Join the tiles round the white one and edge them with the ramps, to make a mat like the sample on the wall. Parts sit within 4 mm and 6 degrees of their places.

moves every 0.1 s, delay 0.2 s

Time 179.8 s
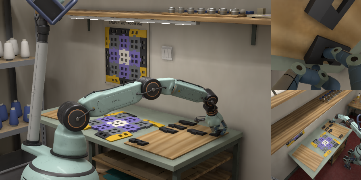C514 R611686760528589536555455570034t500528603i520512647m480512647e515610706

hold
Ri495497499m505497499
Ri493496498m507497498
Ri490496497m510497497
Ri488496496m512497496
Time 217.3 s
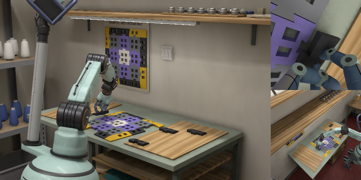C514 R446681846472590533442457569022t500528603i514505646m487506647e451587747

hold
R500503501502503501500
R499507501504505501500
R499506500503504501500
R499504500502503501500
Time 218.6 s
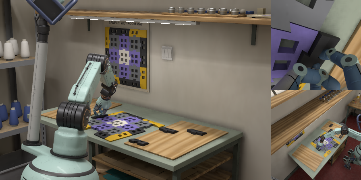C514 R445687846473588539448452571022t500529603i514505646m487506647e451588747

R500502500
hold
hold
Ri506503500m494503500
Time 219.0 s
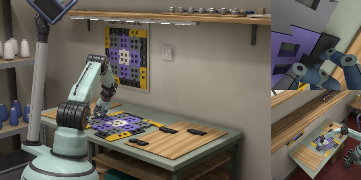C514 R445689846473588539448452571022t500528603i514505646m487506647e452589747

Rt500500499i509505499m491505499
hold
Ri507505500m493504500
Ri500502501m499501501
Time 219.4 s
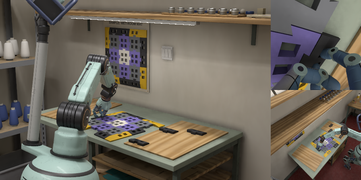C514 R446688846473588539448452571032t500528602i520509645m481509646e452589747

Rt500500501i497500502m502501502
Ri492498502m504500503
Ri491497501
R500501500i492498501m501499500
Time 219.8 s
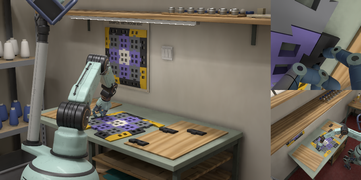C514 R446688846473588539448452571032t500529602i519510647m481511647e452589747

Ri499499500m500499499
Ri503501499
Ri509503499m499500499
Ri510502498
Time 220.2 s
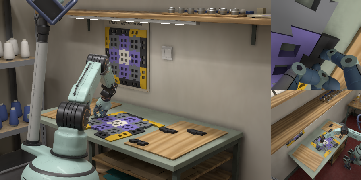C514 R445688846473588539448452571028t500529603i515509647m483510647e452589747

Ri504501499
hold
R500497500i496500501
R500493500
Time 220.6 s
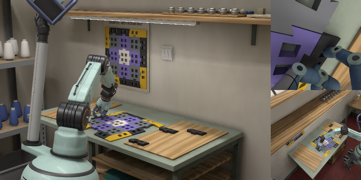C514 R446689846473588539448452571032t500529603i522510646m482510647e452589747

R502488499
R505484497499501500500
R511483492499504499500
R520484486499508499500
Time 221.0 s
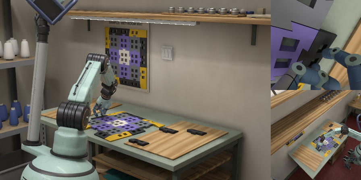C514 R447684846473588539448453571030t500529603i518510647m482510647e452586746

R529485480498512499500
R536486475497515499500
R540488473497516499500
R541490472496517498500
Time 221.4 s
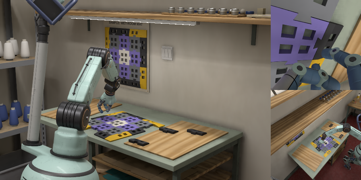C514 R459677838481589541460455580030t500529603i518510647m482510647e455576738

R541492472496517499500
R542493471496517499500
R542494471496516499500
R542495471496516499500
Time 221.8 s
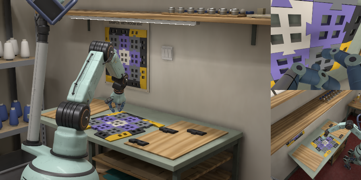C514 R477673825493592539482460590030t500528603i518510647m482510647e459568730

R542497472496517500500
R542497472496517500500
R542498472496517500500
R542499472496517500500
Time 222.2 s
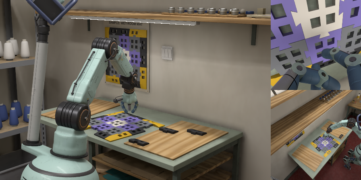C514 R497672812502594535506465594030t500529603i518510647m482510647e464565724

R542500472496516500500
R542500472496516501500
R542501472497517501500
R543503472497517501500
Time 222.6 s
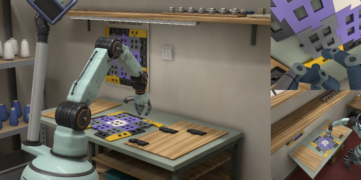C514 R515671799509596528529471591030t500528603i518510647m482510647e470564720

R542504472496516501500
R542504472496517501500
R538505475497516501500
R532506479498512501500
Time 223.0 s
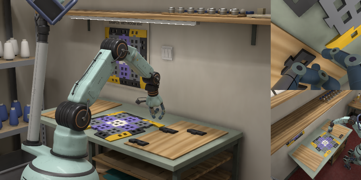C514 R534673786513597520553476581030t500529603i518510647m482510647e477566717

R523506485499509501500
R515506490499507501500
R508505495499504500500
hold
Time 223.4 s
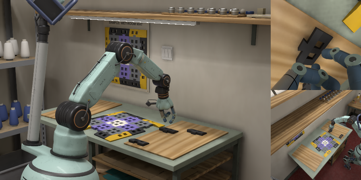C514 R545675779514598516565479573030t500529603i518510647m482510647e482570717

R500501500
hold
hold
R500506500
R499512500
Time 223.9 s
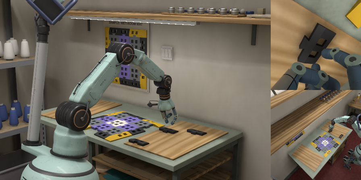C514 R546676778514598516566479572030t500528603i518510647m482510647e482570717

R499513501500501500500
R499511501
R500511501
R500511500
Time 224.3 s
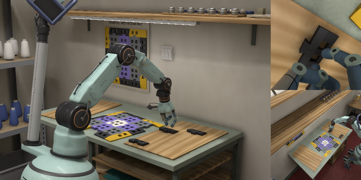C514 R546681779514598515566479572030t500529603i518510647m482510647e483572718

R500509500
R500507500
R500504500
hold
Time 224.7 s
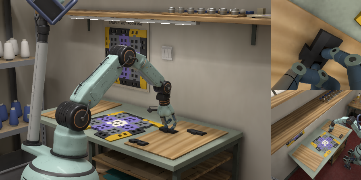C514 R546685779514598515566479572030t500528603i518510647m482510647e484574719

Rm499501500
hold
Ri494497500m506497500
hold
hold
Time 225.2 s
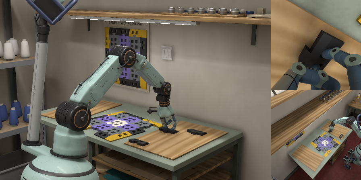C514 R546686779514598515566479572031t500529603i518510647m482511647e484574719

Ri495498499m505497499
Ri493497498m507497498
Ri491497498m509496497
Ri489497497m511496496
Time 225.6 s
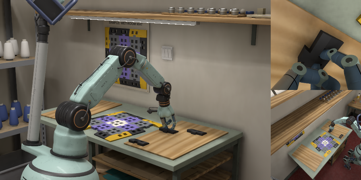C514 R546686779514598515566479572025t500529603i514507647m486507647e484574719

Ri487498496m512497495
Ri486499494m514498494
hold
hold
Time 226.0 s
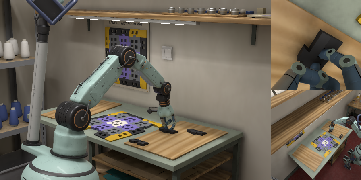C514 R546685779514598515566479572023t500528603i513506648m486506648e484574719

R500496500
R500490500
R497484502500499501500
R491483504500498501500
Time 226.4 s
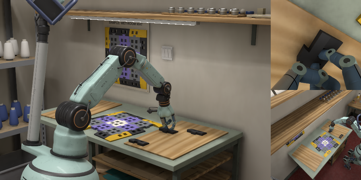C514 R546684779514598515566479572023t500529603i513506648m486506648e484573719

R481484508500494500500
R470486512500489500500
R461489516499486500500
R454491520499484500500
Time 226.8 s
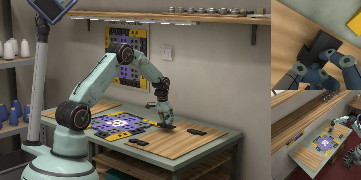C514 R540677781513598516561479576022t500528603i513506648m486506648e479568718

R451492521500482501500
R451494521500482501500
R451495521500483500500
R451497521500483500500
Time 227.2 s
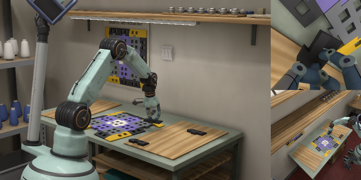C514 R519673790508598518540480589023t500529603i513506648m486506648e470564719

R452498520500482501500
R452498521500482501500
R451499521500483501500
R450500522500482501500
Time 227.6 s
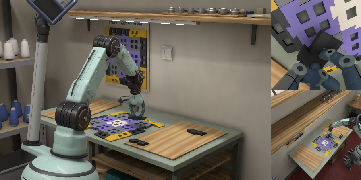C514 R497672799503598520515480597022t500528603i513506648m486506648e463562722

R451501521500482500500
R451502521500482500500
R450503521500483501500
R451503522500483501500
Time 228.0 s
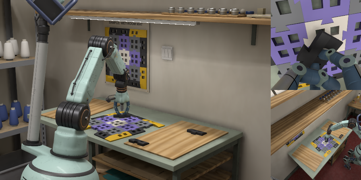C514 R475672809498598519488480597023t500529603i513506648m486506648e456564727

R452504522500482500500
R451506521500482500500
R451507521500483500500
R453507521500483500500
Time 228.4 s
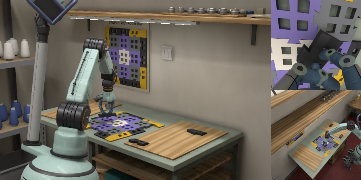C514 R453674818493598518463481591022t500528603i513506648m486506648e448568734

R461508518500485500500
R469509513500489501500
R479508509500492501500
R487507505500495500500
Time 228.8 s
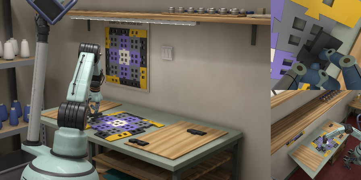C514 R434678827489598515442482580023t500529603i513506648m486506648e441575741

R495504503501498500500
hold
hold
hold
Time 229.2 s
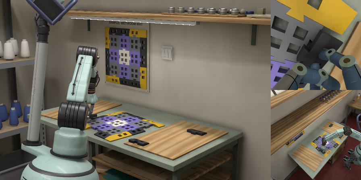C514 R429680829488598514437481576022t500528603i513506648m486506648e439577742

R495503501501498501500
R491506502501496501500
R492506502501497500500
R496504502501498500500
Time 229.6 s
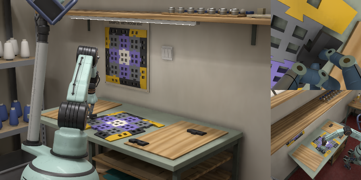C514 R428681829487598515436480574023t500529603i513506648m486506648e439578743

R498504501
R500506500
R500508500
R500507500
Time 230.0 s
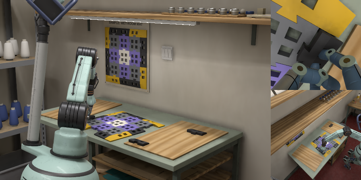C514 R426683830486598516434479572022t500528603i513506648m486506648e439579744

R500506500
R500505500
R500504500
R500504500
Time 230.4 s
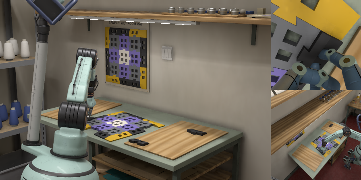C514 R426687830486598515434479572023t500529603i513506648m486506648e439581745

hold
hold
hold
Ri508505500m494503500
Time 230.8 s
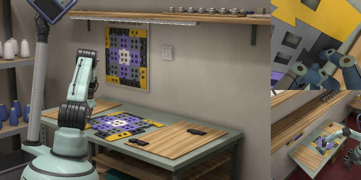C514 R426688830486598516434479572022t500528603i513506648m486506648e438581745

Ri508505499m491505500
Ri508505499m490506500
Rm494504500
Ri500501500m501501500
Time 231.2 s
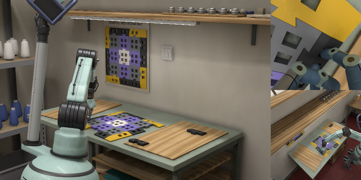C514 R426688830486598516434479572032t500529603i519510647m480509647e439581745

Ri498499502m505499501
Ri496498503m507497501
Ri497499501m504498500
Ri499500499m500500499
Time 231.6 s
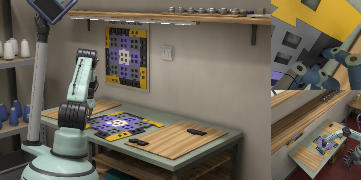C514 R426688830486598516434479572031t500528603i519510648m482510648e439581745

hold
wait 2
R501495500m499501500
R501490500
R503486497500501500500
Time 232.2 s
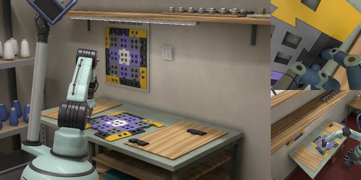C514 R426688830486598516434479572030t500528603i518510647m483510647e439581745

R506483493500503500500
R513484484499507499500
R520485475499511499500
R526486467499514500500
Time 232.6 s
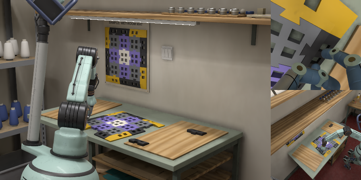C514 R428681828487598516437479575030t500529603i518510647m482510647e440575741

R530488462498517500500
R532490459498518499500
R532491459498518499500
R532493459498518499500
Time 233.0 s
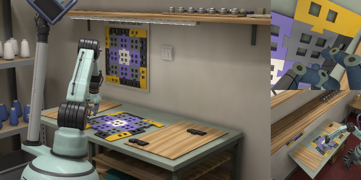C514 R440675813492598517455481587030t500528603i518510647m482510647e445562728

R533494459497517499500
R533495458497518500500
R532496459498518500500
R532497459498518500500
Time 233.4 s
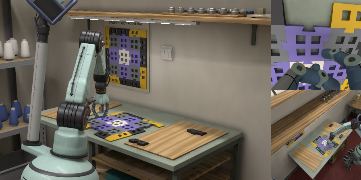C514 R455672794497599516480484597030t500529603i518510647m482510647e450554716

R533498459497518500500
R533499459497517500500
R532500459498517500500
R532500459498518500500
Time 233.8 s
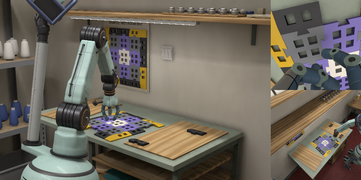C514 R469671776501599514508486599030t500528603i518510647m482510647e452548705

R533501459497518500500
R533502459497518500500
R533503459498518500500
R533504460498518500500
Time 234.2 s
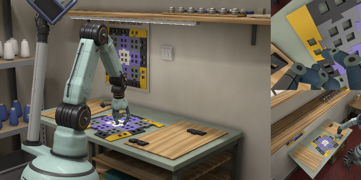C514 R484671757503599510534489593030t500529603i518510647m482510647e454545696

R532505461498517500500
R527506467498515501500
R522506473498512501500
R515507482498508500500
